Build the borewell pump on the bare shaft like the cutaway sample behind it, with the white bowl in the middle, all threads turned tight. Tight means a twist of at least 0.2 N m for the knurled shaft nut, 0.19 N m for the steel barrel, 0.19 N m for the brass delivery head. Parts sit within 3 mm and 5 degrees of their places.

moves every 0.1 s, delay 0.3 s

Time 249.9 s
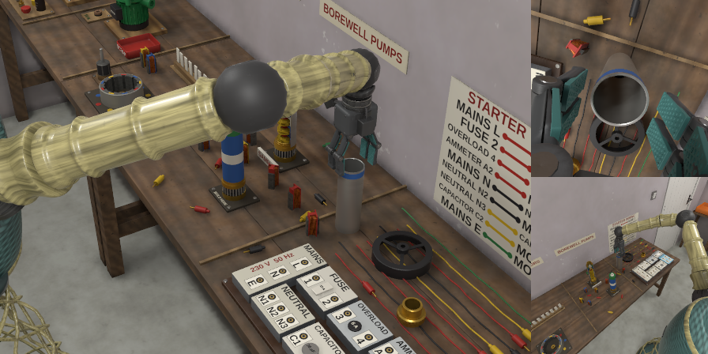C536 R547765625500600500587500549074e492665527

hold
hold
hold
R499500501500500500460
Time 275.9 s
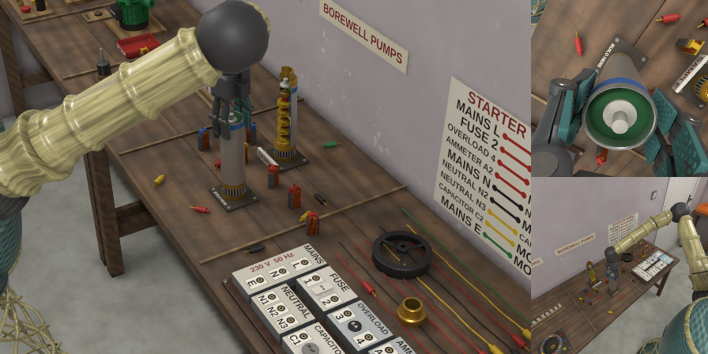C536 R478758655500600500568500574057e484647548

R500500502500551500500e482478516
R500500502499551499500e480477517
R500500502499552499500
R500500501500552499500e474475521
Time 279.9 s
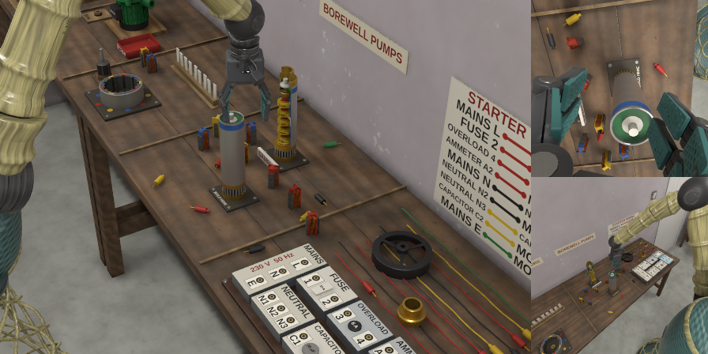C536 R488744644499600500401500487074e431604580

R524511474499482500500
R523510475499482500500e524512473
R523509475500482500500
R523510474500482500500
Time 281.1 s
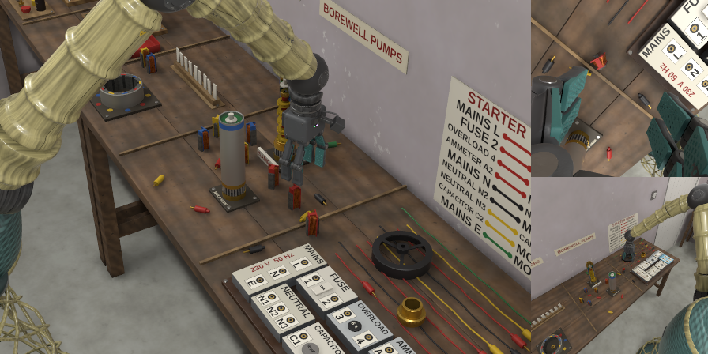C536 R520758609499600500444500417074e462621541

R522510476499482500500e513519474
R522510477500483500500e512519474
R522509476500482499500e511520474
R522509475500482499500e510520475
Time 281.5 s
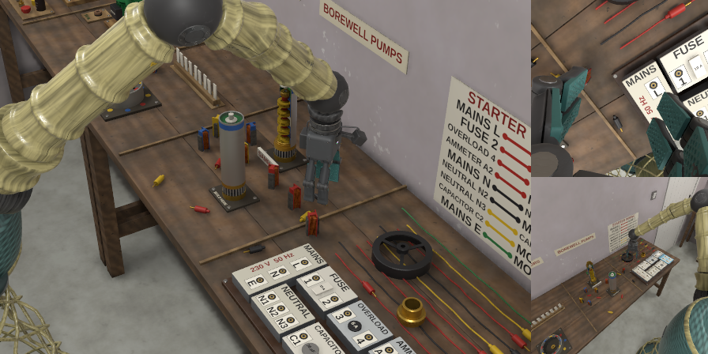C536 R529763598500600500469500405074e469629529

R522509475500482500500e510521476
R522510475500482500500e509522476
R523510475500482499500e508522477
R523510475500482499500e508523479
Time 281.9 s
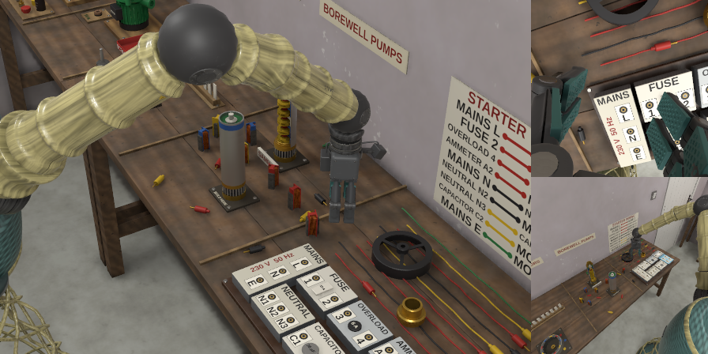C536 R539767588500600500496500400074e474638517

R524510474499482500500e508523480
R524511473499483500500e507524480
R525511472500482499500e506523481
R526511472500482499500e506524482
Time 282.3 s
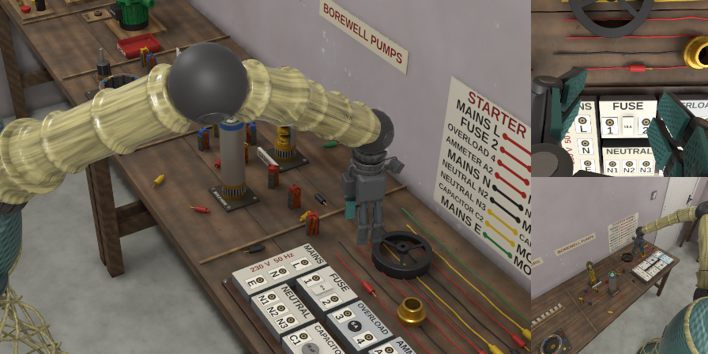C536 R549772576500600501524501403074e478648506

R526510471500482500500e506525483
R526512471500483500500e506525486
R524514473500485499500e506523489
R519519479500489499500e507521494
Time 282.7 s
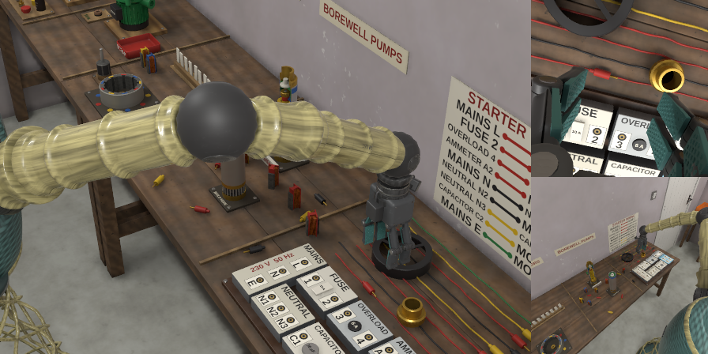C536 R561777564500600500549500413074e481659497

R514523485499493499500e508520499
R507521493e506514502
R501516498e504507503
R498507501
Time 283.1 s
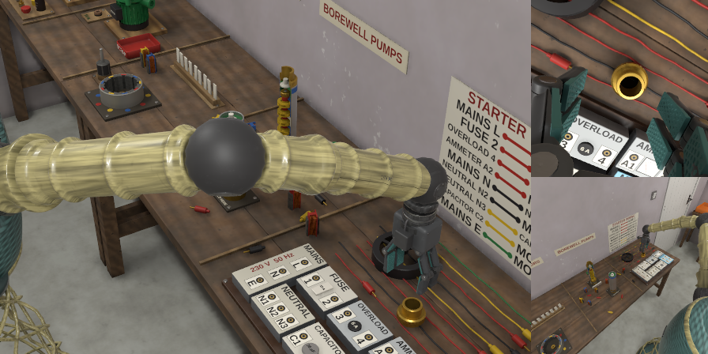C536 R571784552499600501568501426074e483670492

hold
hold
R496497504500500500500
hold
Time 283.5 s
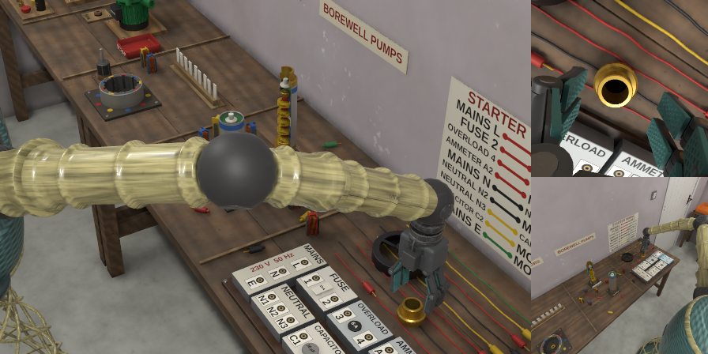C536 R574792549500600500569500428074e485673494

R497499502500500500484
R496506503
R496513503
R496517503
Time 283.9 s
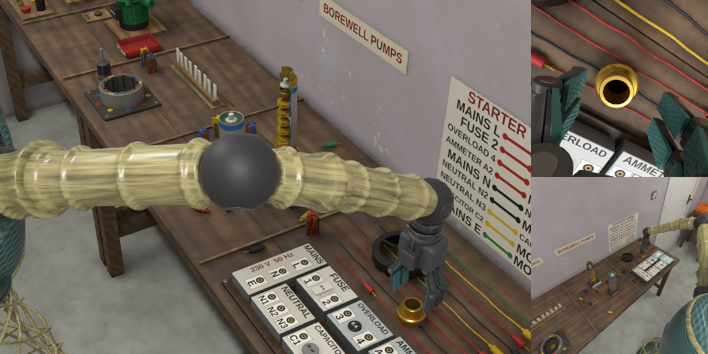C536 R574791549500600500569500428074e485671494

R497517502
R499515500
R500511499
R500507499
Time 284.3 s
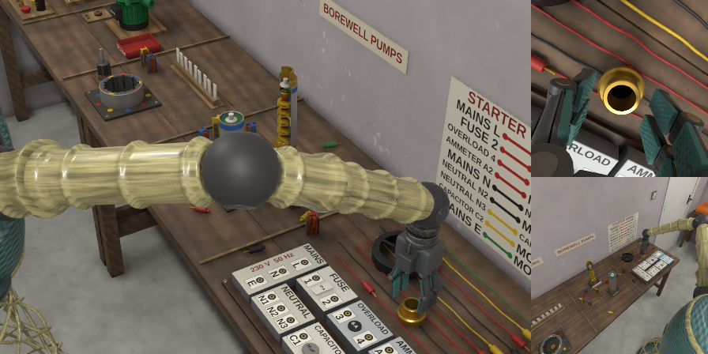C536 R572796551500600500569500428058e486673495

hold
hold
hold
hold
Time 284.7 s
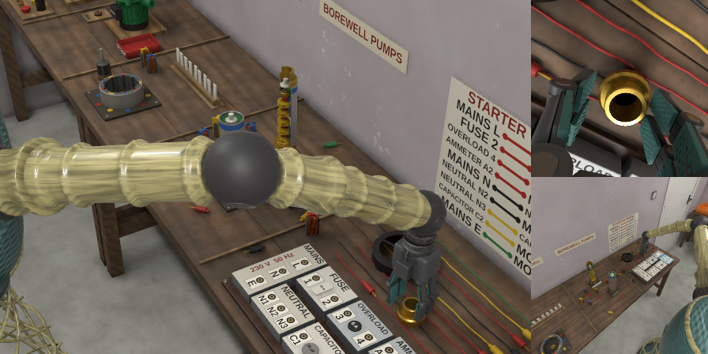C536 R572800551500600500569500428058e488675497

hold
R501501499
R501501499
hold
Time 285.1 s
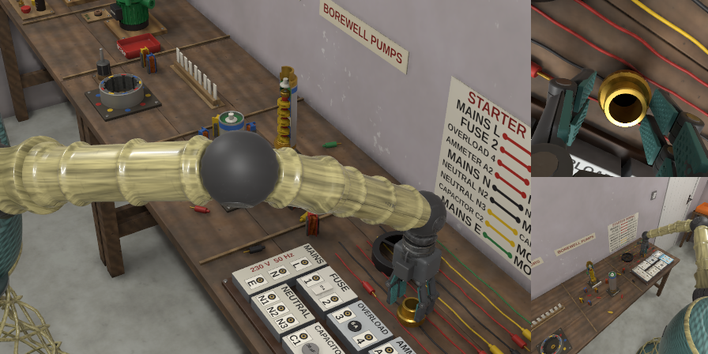C536 R572800551500600500569500428058e488677496

hold
hold
R499498499
R500499499e500504497
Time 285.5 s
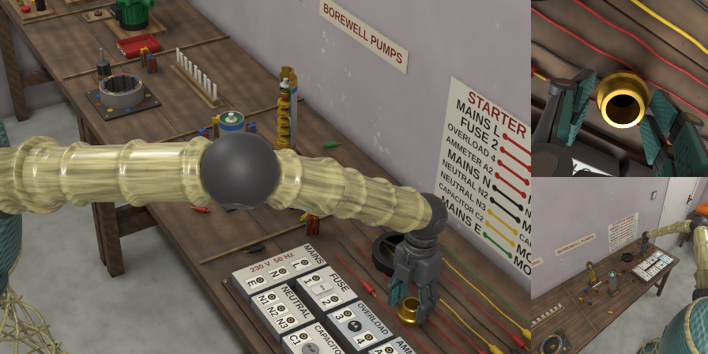C536 R573801551500600500569500428058e488677496

Re500505497
hold
R498498501
hold
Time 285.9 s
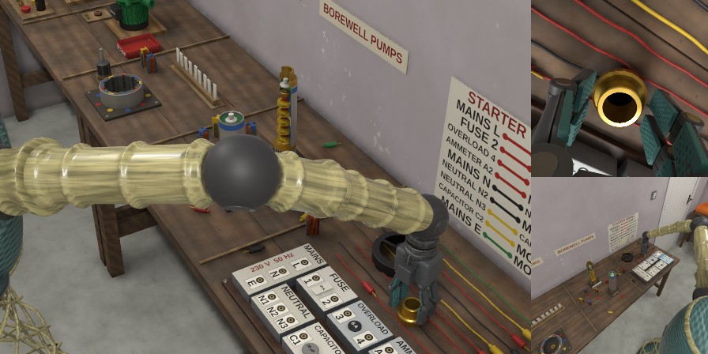C536 R573801550500600500569500428058e488677496

hold
hold
R498499502
R496498503
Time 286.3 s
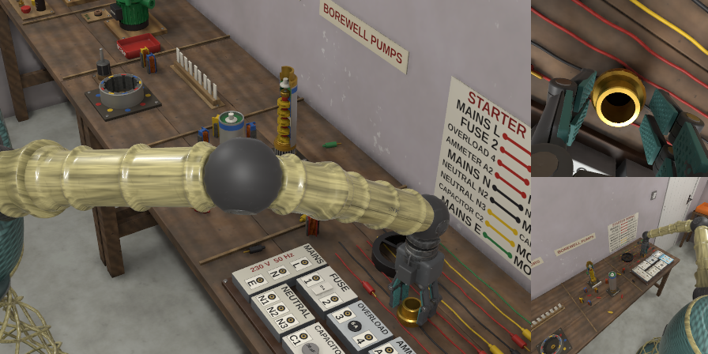C536 R573801550500600500569500428058e488677496

hold
hold
R499499501
hold
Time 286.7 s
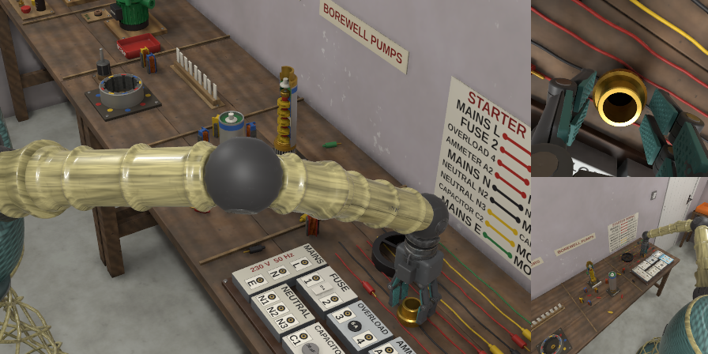C536 R573801550500600500569500428058e487676496

hold
R500502499
R502503498
R502503498
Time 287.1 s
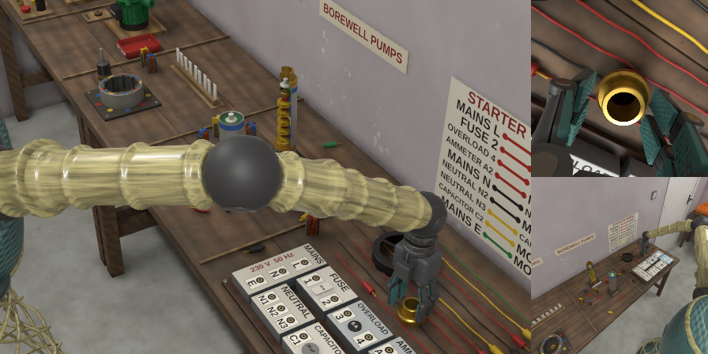C536 R572800551500600500569500428058e487676496

hold
hold
hold
hold
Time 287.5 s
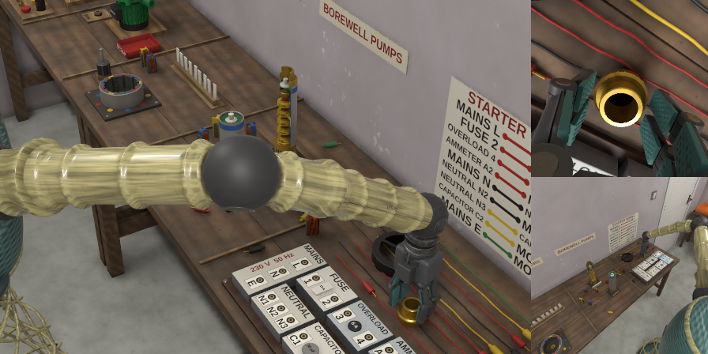C536 R573801550500600500569500428058e488677496

hold
R500500500
R501500499
hold
hold
